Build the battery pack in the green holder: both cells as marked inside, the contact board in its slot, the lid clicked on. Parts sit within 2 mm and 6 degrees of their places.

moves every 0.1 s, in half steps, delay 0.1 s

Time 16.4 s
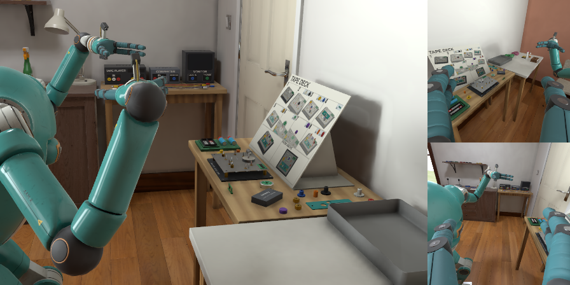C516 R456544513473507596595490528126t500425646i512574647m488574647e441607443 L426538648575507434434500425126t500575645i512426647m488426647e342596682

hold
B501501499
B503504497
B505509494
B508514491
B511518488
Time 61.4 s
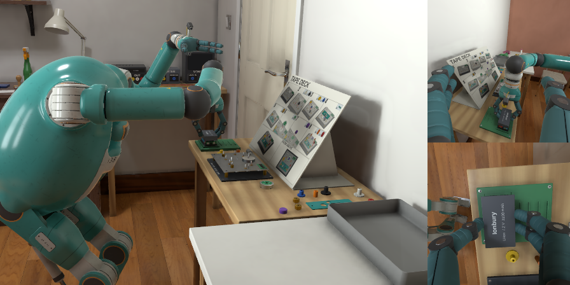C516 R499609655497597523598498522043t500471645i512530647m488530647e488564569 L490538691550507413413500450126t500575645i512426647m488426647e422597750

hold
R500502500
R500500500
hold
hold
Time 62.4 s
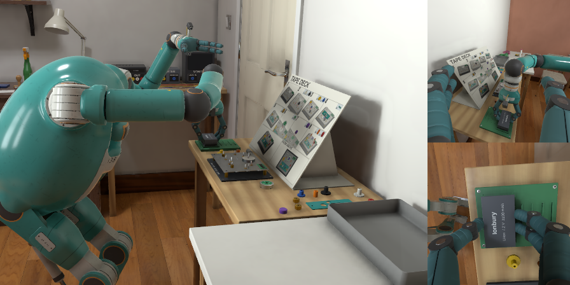C516 R499611655496597522598499522043t500471645i512530647m488530647e488565569 L490538691550507413413500450126t500575645i512426647m488426647e422597750

R500508500
hold
hold
Rt500510497i500491498m500492498
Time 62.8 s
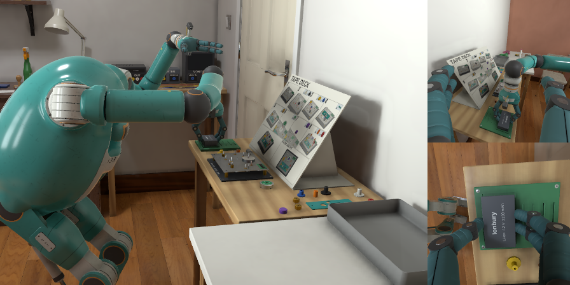C516 R499612655496597522598499522045t500469645i512531646m488531646e488565569 L490538691550507413413500450126t500575645i512426647m488426647e422597750

Rt500503499i500497499m500497499
Rt500499500i500501500m500501500
Rt500498500i500502500m500502500
Rt500497500i500503500m500503500
Rt500496500i500504500m500504500
Rt500488500i500512500m500511500
Ri500509500m500509500
Rt500492500i500507500
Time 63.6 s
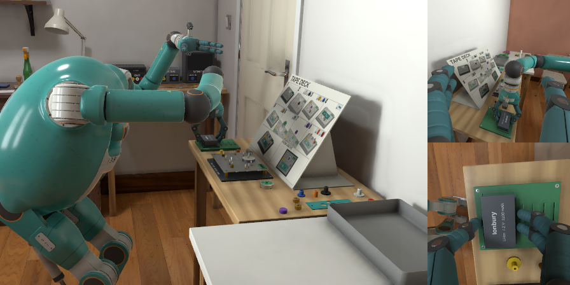C516 R499613655496597522598499522063t500459646i512540647m488540647e488566569 L490538691550507413413500450126t500575645i512426647m488426647e422597750

hold
hold
R500492500
R503482500
R511474503
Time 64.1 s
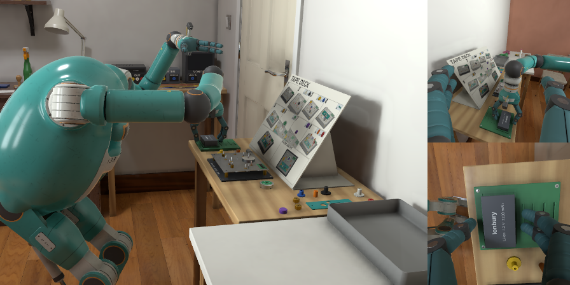C516 R499611655496597522598499522068t500457646i512542647m488542646e488565569 L490538691550507413413500450126t500575645i512426647m488426647e422597750

R524474506
R537486510
R546498510
R538508509
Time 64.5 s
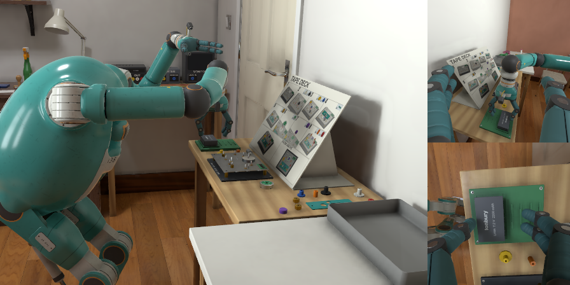C516 R505607656496597522598499522068t500457646i512542647m488542646e488562573 L490538690550507413413500450126t500575645i512426647m488426647e422597750

R524516506
R510520504
R504520501
R503526500499500499500
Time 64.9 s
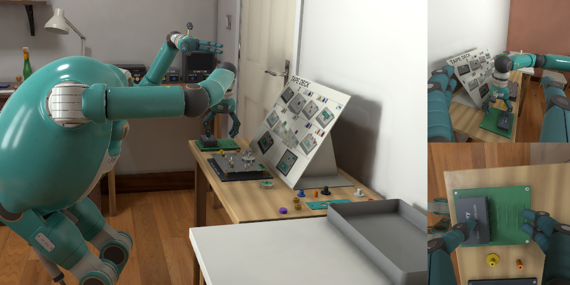C516 R509609658495597523598500522070t500455645i512542647m488542646e487563575 L490538690550507413413500450126t500575645i512426647m488426647e422597750

R501532499
R501534499t500502501
R500534500t500502501
Rt500502502
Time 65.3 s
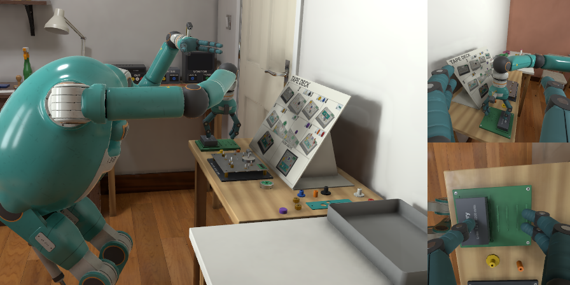C516 R509610657493597522598502522070t500455644i512542647m488542646e487563576 L490538690550507413413500450126t500575645i512426647m488426647e422597750

Rt500502502
R503534500
Rt500502502
R501532501t500498502i500504500m500504500
